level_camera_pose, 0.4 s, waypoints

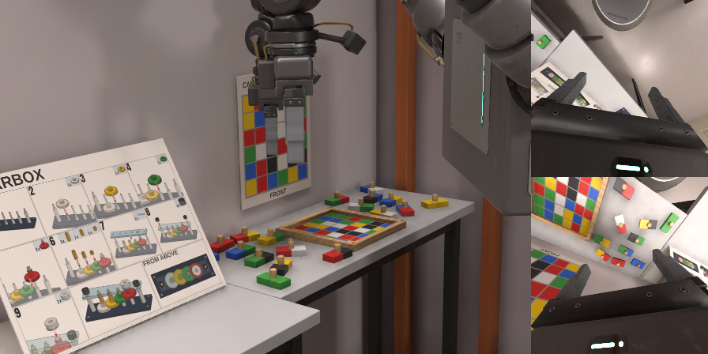R 5 306 1574, 0 100 0, -1 0 -100, 110. L 33 209 1055, 0 100 0, 0 0 -100, 110. Base. Camera 539, -1 23 97, 100 3 0
R501576644500600500499500400110 L508552514500600500500500400110 B500500500

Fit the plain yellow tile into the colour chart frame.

R513569681495599510464508407110
